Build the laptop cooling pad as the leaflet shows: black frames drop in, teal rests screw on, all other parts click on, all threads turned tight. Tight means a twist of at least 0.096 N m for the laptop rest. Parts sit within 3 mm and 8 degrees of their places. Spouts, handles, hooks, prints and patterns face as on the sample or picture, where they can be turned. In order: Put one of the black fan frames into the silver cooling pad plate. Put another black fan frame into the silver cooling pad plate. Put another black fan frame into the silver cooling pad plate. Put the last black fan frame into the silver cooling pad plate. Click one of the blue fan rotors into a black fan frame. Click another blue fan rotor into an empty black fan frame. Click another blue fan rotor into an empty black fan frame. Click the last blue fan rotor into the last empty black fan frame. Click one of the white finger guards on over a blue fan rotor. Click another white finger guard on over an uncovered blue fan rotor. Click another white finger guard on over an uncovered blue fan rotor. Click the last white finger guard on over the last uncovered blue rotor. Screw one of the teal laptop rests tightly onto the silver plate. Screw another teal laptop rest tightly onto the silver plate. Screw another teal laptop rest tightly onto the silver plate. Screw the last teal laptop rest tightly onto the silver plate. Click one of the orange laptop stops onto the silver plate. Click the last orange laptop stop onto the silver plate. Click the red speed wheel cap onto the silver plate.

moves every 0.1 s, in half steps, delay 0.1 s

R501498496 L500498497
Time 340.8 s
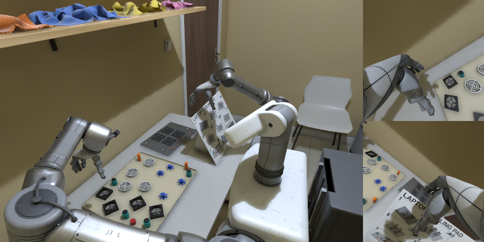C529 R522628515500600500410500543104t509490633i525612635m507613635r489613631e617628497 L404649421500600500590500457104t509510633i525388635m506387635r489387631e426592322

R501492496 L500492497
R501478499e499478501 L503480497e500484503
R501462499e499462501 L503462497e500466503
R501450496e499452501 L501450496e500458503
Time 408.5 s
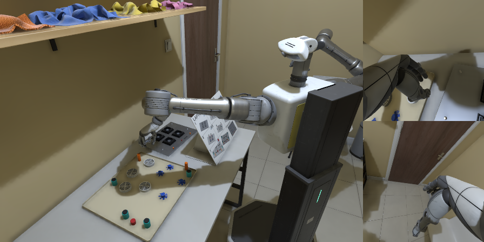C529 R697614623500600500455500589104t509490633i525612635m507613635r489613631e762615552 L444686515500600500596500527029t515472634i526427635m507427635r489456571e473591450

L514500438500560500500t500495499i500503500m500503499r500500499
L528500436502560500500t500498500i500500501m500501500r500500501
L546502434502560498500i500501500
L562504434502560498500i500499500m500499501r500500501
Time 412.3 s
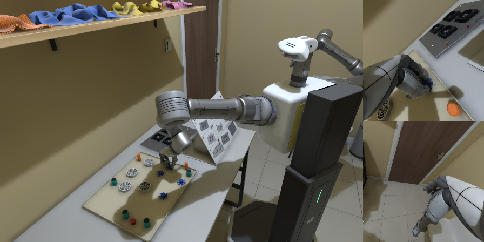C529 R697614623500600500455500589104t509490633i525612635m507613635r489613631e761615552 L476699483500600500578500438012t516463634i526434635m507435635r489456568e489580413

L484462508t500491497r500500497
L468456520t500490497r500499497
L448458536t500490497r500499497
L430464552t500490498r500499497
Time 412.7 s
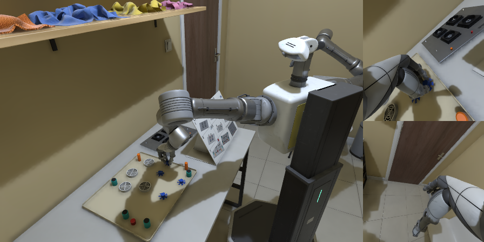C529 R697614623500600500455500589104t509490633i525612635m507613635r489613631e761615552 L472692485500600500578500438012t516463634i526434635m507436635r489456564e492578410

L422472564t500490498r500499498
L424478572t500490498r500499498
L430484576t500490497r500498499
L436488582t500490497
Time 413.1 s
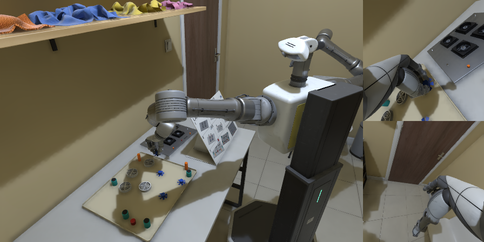C529 R697614623500600500455500589104t509490633i525612635m507613635r489613631e761615552 L456685499500600499578499438012t516463634i526434635m507436635r489455561e487580417

L446492588t500490497
L458494594t500490497e462526576
L472496600t500490497e464524586
L486496604t500490497
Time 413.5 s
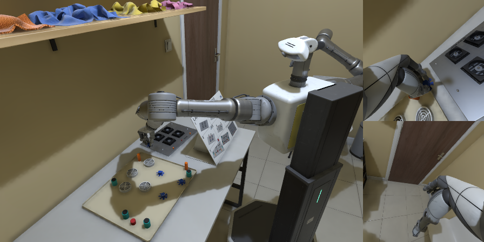C529 R697614623500600500455500589104t509490633i525612635m507613635r489613631e761615552 L444684519501600499578499438012t516463634i526434635m507435635r489453560e478586431

L504500604t500490497
L520500604t500490497
L534500600t500490497
L544500596t500492497i499504499m499503499
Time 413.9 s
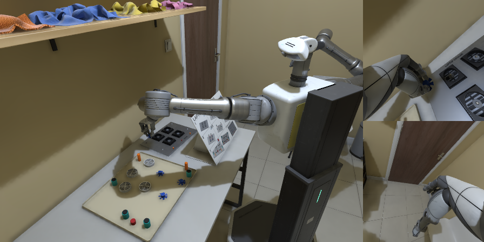C529 R697614623500600500455500589104t509490633i525612635m507613635r489613631e762615552 L444684542501600500578499438012t516463634i526434635m507435635r489453560e473592450

L554504590t500493498
L562506586t500494498m500502499e500512588
L562508578t500494498
L558510566t499494498
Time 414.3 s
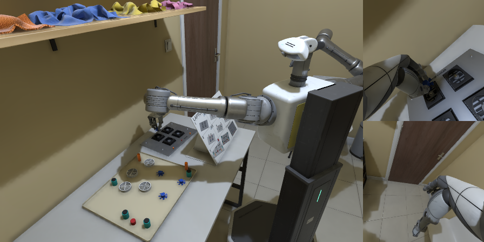C529 R697614623500600500455500589104t509490633i525612635m507613635r489613631e762615552 L455685562500600500579499438013t516463634i526434635m506435635r489453560e471595468

L550514548t499493498
L538516534t499493498
L526516522t499493498
L514514510t499493498
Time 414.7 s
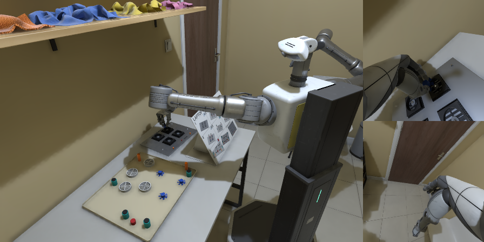C529 R697614623500600500455500589104t509490633i525612635m507613635r489613631e761615552 L466688574500600500579500438013t516464634i526434635m507435635r489453560e473599481

L506512502t499493498
L500508498t499493498
Lt499493498
Lt499493498
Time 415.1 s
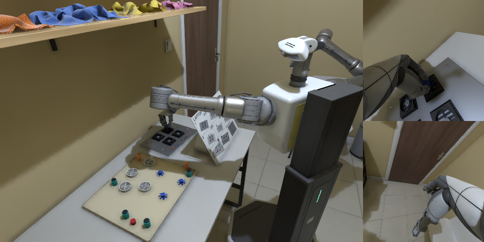C529 R697614623500600500455500589104t509490633i525612635m507613635r489613631e762615552 L468691576500600500578500438013t516464634i526434635m507435635r489453560e473600483

L500498498t499494498
Lt499494498
Lt499494498
L500500498t499493498i500503499
L500502498t499493498
L502506498t499493498
L502508498t499494498
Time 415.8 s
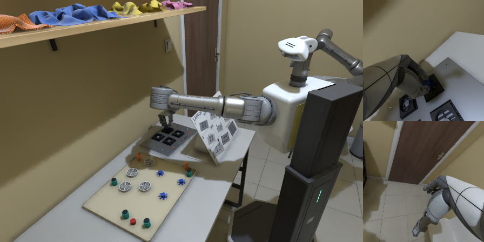C529 R697614623500600500455500589104t509490633i525612635m507613635r489613631e762615552 L468692576500600500578500438013t516464634i526434635m507435635r489453560e473601483

L500508498t499494498
L500508498t499494498
L500506498t499494499
L500504498t499494499
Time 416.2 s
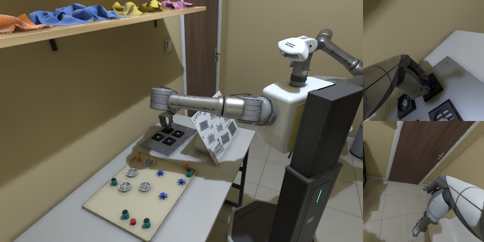C529 R697614623500600500455500589104t509490633i525612635m507613635r489613631e762615552 L468694576500600500578500438013t516464633i526434635m507435635r489453560e473602484

Lt499494499
L502502498t499493498i499504499
Lt499493498i499503499
L500500498t499493498
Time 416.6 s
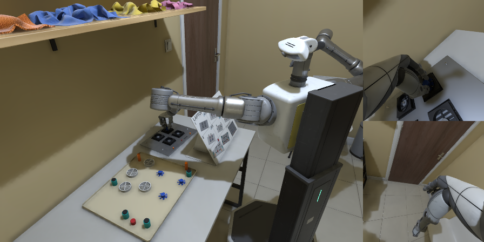C529 R697614623500600500455500589104t509490633i525612635m507613635r489613631e762615552 L468694576500600500578500438013t516464634i526434635m507435635r489453560e473602484

Lt499494498
Lt499494498i499504499
Lt499494498
Lt499497500i500502500m500501500
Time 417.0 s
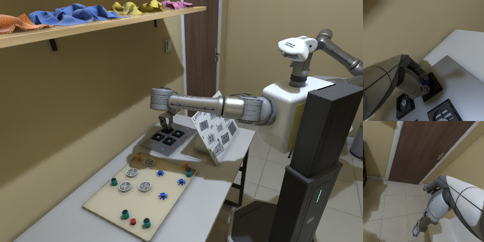C529 R697614623500600500455500589104t509490633i525612635m507613635r489613631e762615552 L468695576500600500578500438013t516464634i526434635m507435635r489453560e473602484

Lt500500501i501500500m500500501
Lt500501500i500499500m500499500
hold
Lt500501499i499499500m500499499
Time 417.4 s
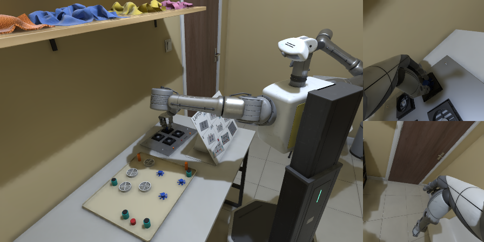C529 R697614623500600500455500589104t509490633i525612635m507613635r489613631e762615552 L468694576500600500578500438015t516465635i527433635m507434635r489453560e473602484

Li500498500m500498500
L500496498t499504500i500495500m500495500
L500488498i500496500m500496500
L500484498i500498500m500497500r500502505
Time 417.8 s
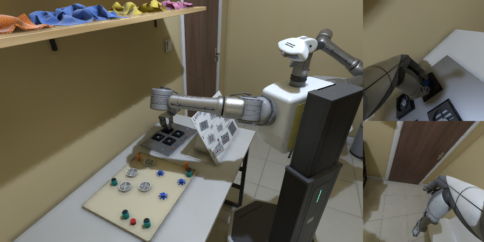C529 R697614623500600500455500589104t509490633i525612635m507613635r489613631e762615552 L468694576500600500578500438018t516466634i526431635m507432635r489453560e473602484

L500484498t500502500r500503507
L500488498r500503507
Lt500501500r500501506
hold
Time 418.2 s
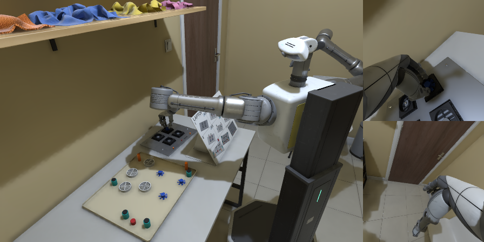C529 R697614623500600500455500589104t509490633i525612635m507613635r489613631e762615552 L468692576500600500578500438024t515469634i526429635m507429635r489456567e473601484

Lm500499500r500500503
hold
Lt500497500i500504500m500503500
L500498498500498500500t501496500i500505500
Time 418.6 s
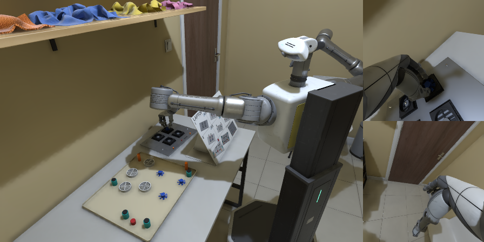C529 R697614623500600500455500589104t509490633i525612635m507613635r489613631e762615552 L468692576500600500578500438025t515470634i526429635m507428635r489456571e473601483

Li500505500m500504500
Lt501497500i500505500m500504500
Lt500497501i500505500m500504501
Li500505500m500504501
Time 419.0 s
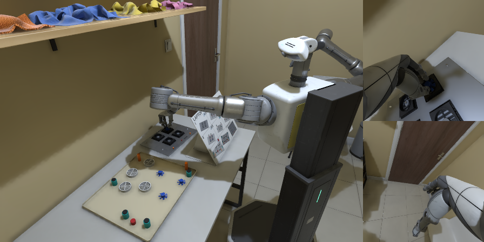C529 R697614623500600500455500589104t509490633i525612635m507613635r489613631e762615552 L468692576500600500579500439015t516465634i526435636m507433635r489456571e473601484

Lt501496500m500505500
Lt501495499i499503499m500503499
L500500500t502483494i498508497m499508496r500500498
L500504500t500498500i499500500m500501500r500500501
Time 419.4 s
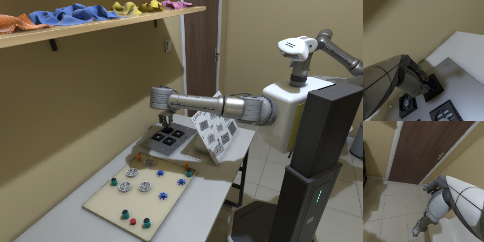C529 R697614623500600500455500589104t509490633i525612635m507613635r489613631e762615552 L468692576500600500579500439005t517461634i526440635m507438635r489456571e473601484

L500510498t500493498i499503499m500504499r500500499
L500512496t500495498i499503499m500502499r500500497
L500518496t499503501i501496501m500498501r500500501
L500524496t499505502i501495502r500500502
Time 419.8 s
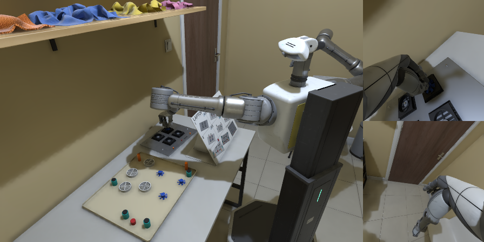C529 R697614623500600500455500589104t509490633i525612635m507613635r489613631e762615552 L468692577500600500579501439000t518455632i524443634m507443633r489456569e473601484

L500528494t499505502m500497502
L500532494t499499500i500499501m500501500r500500499
L500534494t500493498i500502500m500504499r500500497
L500536494t500493497i500502499
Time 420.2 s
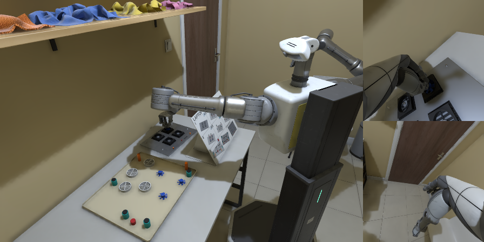C529 R698614623500600500455500589104t509490633i525612635m507613635r489613631e761615552 L468693577499600501579501439000t518455633i524443634m507442634r489457571e473602485

L500538494t500494498m500502499r500500497
Lt500497499i501500500m500499500r500500497
Lt500498500r500500497
Lt500496499i500501500r500500497
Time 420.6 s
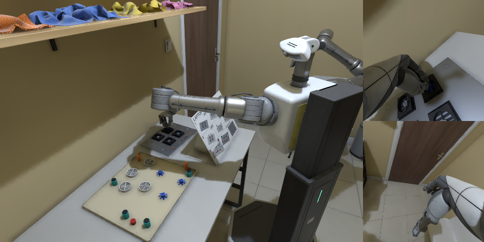C529 R698614623500600500455500589104t509490633i525612635m507613635r489613631e761614552 L468693577500600501579501439000t518455632i525443634m507444633r489456567e473602485

Lt500494498i500501500m500501499r500499497
L500524494t500496499i500500501m500499500r500500498
L500500494t499504501i500494501m500493501r500500502
L496482480t497513502i501487502m500486502r500501506
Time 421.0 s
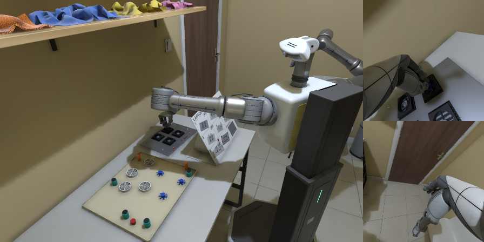C529 R697615623500600500455500589104t509490633i525612635m507613635r489613631e761614552 L468692577500600501579501439000t518454632i525443634m507443633r489456564e473602484

L490472454t497517502i502485502m500486502r500501506
L484468424t498513501i501489501r500500505
L480478402502498500500i500495500
L476490392500496500500
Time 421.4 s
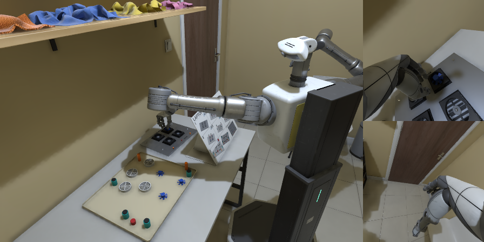C529 R697614623500600500455500589104t509490633i525612635m507613635r489613631e761615552 L465688565500600500579501439026t515470634i526428636m507428635r489457570e472598475

L478496390
L482498392500496498500
L484498392500494498500e514470414
L488500390
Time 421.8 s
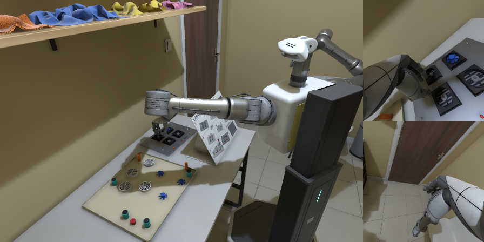C529 R697614623500600500455500589104t509490633i525612635m507613635r489613631e761615552 L460687541500600501581501441027t515471634i526427636m507428636r489457571e472593453

L492500388498496500500
L494500388498494500500
L498498390500494500500
L500500390500496500500
